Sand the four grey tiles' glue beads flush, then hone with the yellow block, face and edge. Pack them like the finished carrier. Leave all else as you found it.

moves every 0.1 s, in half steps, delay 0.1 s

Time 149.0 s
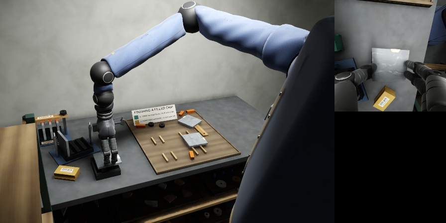C527 R446681494501600499542499409071t500454677i515548678m485548678e527543546

R502508498e498512498
hold
R501496496
hold
hold
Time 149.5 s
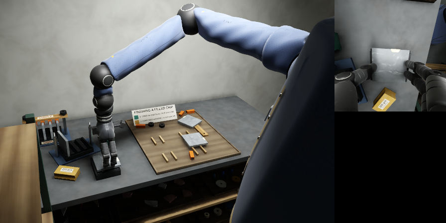C527 R446681494500600499542499409071t500454677i515548678m485548678e527544546

hold
R504496499
R506498499
R506504499
R502508498
R499506496
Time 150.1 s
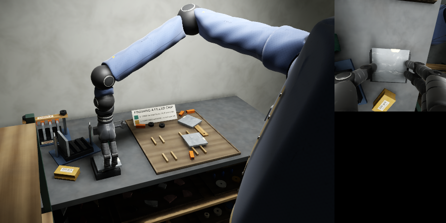C527 R447683495500600499542499409071t500454677i515548678m485548678e527545546

R497502494
hold
R497500496
hold
hold
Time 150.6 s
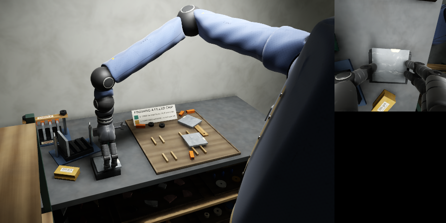C527 R446683494500600499542499409071t500454676i515548678m485548678e527545546

R502502498m500475495
Rt500520496i500484498m500483498
Rt500501500i500499500m500498500
Rt500488500i500509500m500509500
Rt500485500i500511500m500511500
Rt500483500i500513500m500513500
Rt500488499m500507499
Rt500495500i500502500m500501500
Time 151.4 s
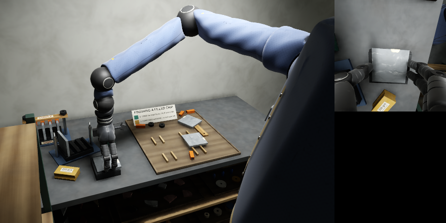C527 R446684494500600499542499409097t500439677i515559678m485559678e527546546

Rt500501500i500499500m500499500
Rt500504501i500498500
Rt500504500
hold
R500492498
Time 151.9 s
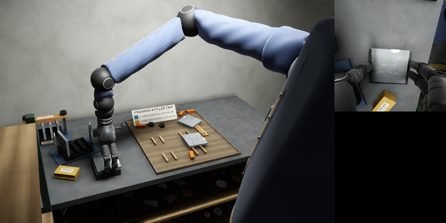C527 R446684494500600499542499409096t500440676i515559678m485559678e527546546

R500474498
R501456496
R501446496
R502450498500500500500
R502468498e502482500
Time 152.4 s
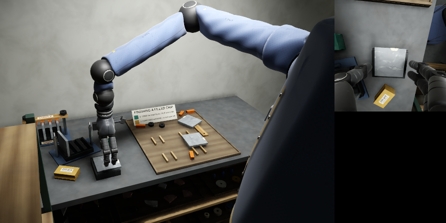C527 R446673494500600499542499409095t500440676i515558678m485559678e529540547

hold
R499498496
hold
R501496504t500497500i500503500m500503500
R501496534497498507500
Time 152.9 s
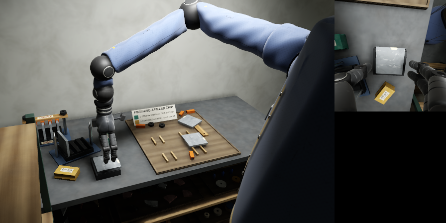C527 R446673495500600499542499409096t500440676i515559678m485559678e529538547

R499496573492496513500t500497500
R501496609489494518500
R498496632489492522500e604514557
R497496638490492524500e610514554
R496494640490492526500e602520545
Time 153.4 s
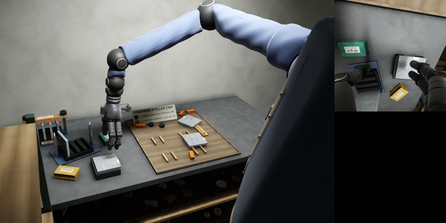C527 R444672528482598488549498413101t500437676i515561678m485561678e553541561

R495496636490492526500e597526539
R496498628490494526500e579528528
R493518584495496517500e539534514
R487532534498498510500e500534502
R486532504e490528498
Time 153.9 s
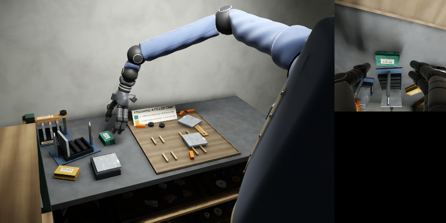C527 R442676551469593480553499415101t500437676i515561678m485561678e568547567

R492516499
hold
R500492498
hold
hold
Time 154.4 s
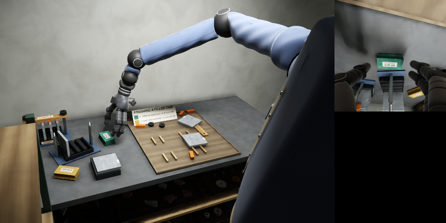C527 R441679551468593480553500415101t500437676i515561678m485561678e568549567

hold
hold
hold
R499496496
hold
hold
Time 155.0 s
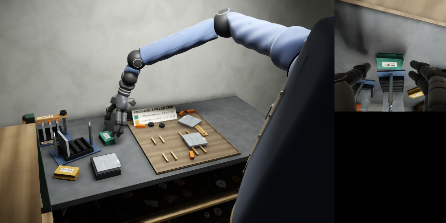C527 R441679551468593480553500415101t500437676i515561678m485561678e567549567

hold
R495514495
R489532492
R486540488
R486536490
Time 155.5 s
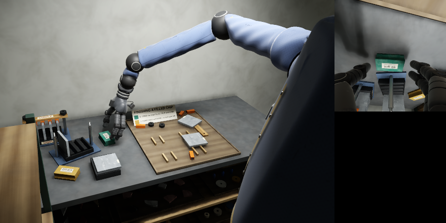C527 R438686550468593480553500415101t500437676i515561678m485561678e564553565

R489532492
R493526491
R497514494
hold
hold
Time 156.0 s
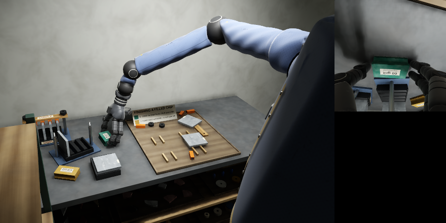C527 R437691549468593480553500415101t500437676i515561678m485561678e561557564

Rt500506500i500496500m500496500
Rt500507500i500495500
Rm500496500
Rt500502500i500495500m500495500
Ri500495500m500495500
Ri500495500m500495500
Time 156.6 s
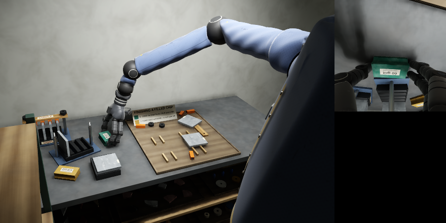C527 R436691549468593480553500415091t500444676i515558678m485556678e561557564

Rt500502500i500495500m500495500
Rt500503500i500495500m500495500
Rt500505500i500495500m500500499
Rt500499500i500495500m500501500
Rt500499500i500495500
Rt500505500i500496500m500495500
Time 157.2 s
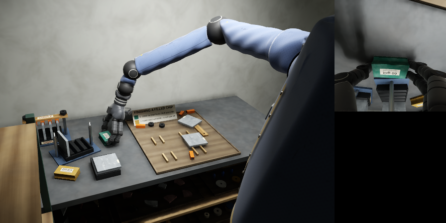C527 R436691549468593480553500415086t500444676i515552678m485553678e561557564

Rt500517499i500489500m500487499
Rt500527497i500482499m500480498
Rt500528496i500479498m500479498
Rt500528495i500477497m500477497
Rt500527495i500476497m500476497
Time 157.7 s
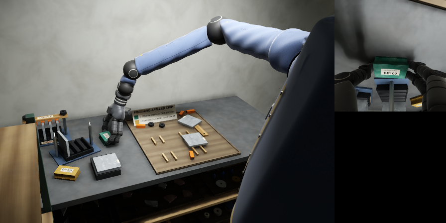C527 R437691549468593480553500415072t500453676i515547678m485548678e561557564

Rm500477496
Rt500524495
R499494496
R501474496
R504452487
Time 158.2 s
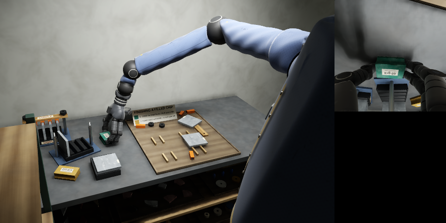C527 R437688548468593480553500415063t500456676i515542678m485542677e561556564

R516446457500504500500e515472508
R530456420500506500500t500526494i500479496m500479496
R537462399502506500500
R540466391500506500500
R539468387498506500500
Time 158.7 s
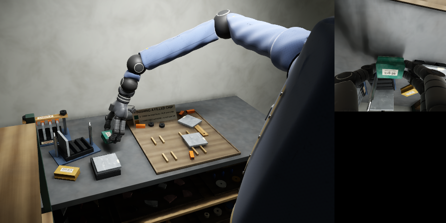C527 R445677526466593483548501412061t500458676i515541678m485541677e569550567

R539470389498508498500
R539470389500508498500
R538470393500506498500
R531474414498504498500
R523480438498502500500e488484500
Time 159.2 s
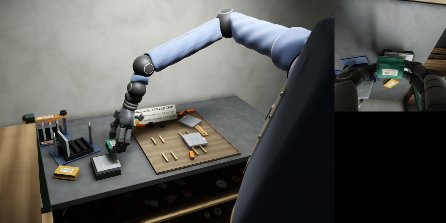C527 R455670500466593485542501409060t500458676i515541678m485541677e569549567

R515488463
R507494481
R502498490
hold
hold
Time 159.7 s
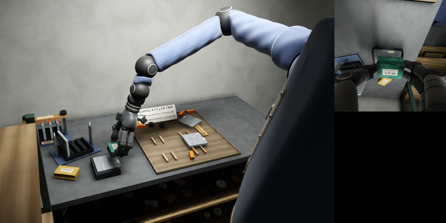C527 R456669496466593484542500409060t500458676i515541678m485541677e568547567

R500496498
R500496498500502500500
hold
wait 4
R504498497
hold
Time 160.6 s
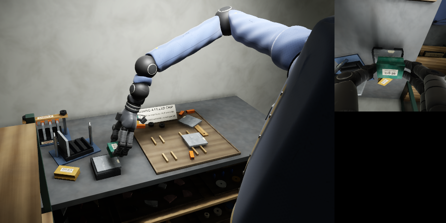C527 R456669496466593484541500409060t500458676i515541678m485541677e568547567

hold
hold
R504520497
R506542499502500498500
R508548501
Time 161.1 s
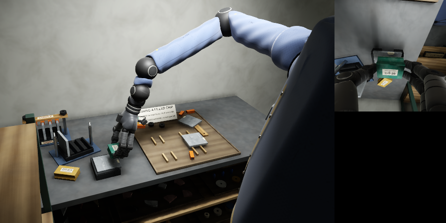C527 R457676496467593485541500409060t500458676i515541678m485541677e567550567

R506540499
R506532497e498516500
R502522498
R500508498
hold
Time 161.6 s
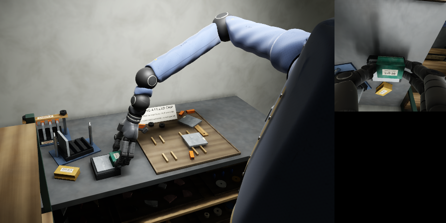C527 R458682496467593485541500409060t500458676i515540678m485541677e566553566

hold
R509504480
R514504472
R499504506
R482504541
